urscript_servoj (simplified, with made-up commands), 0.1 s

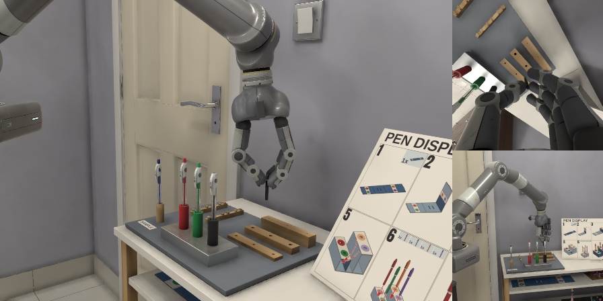R joints 9 46 -5 78 -8 57 -28, 737 -146 921, 14 -1 -99, 99 -8 14, 3, tips 0 -15 176, 30 8 177, 0 12 179, -30 9 178. Torso joints 751. Base. Camera 648 -931 1118, 1 98 -19, 100 0 3
servoj([0.1626, 0.7977, -0.0926, 1.3606, -0.1442, 0.9892, -0.4802])
rq_move(250)
set_thumb([0.000, -0.015, 0.176])
set_index([0.030, 0.008, 0.177])
set_middle([0.000, 0.012, 0.179])
set_ring([-0.030, 0.009, 0.178])
set_torso([0.751])
set_base([0.000, 0.000, 0.0000])

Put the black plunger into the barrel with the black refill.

servoj([0.0967, 0.7387, -0.1865, 1.3626, -0.1457, 1.0749, -0.2560])
rq_move(255)
set_thumb([0.000, -0.012, 0.175])
set_middle([0.000, 0.008, 0.177])
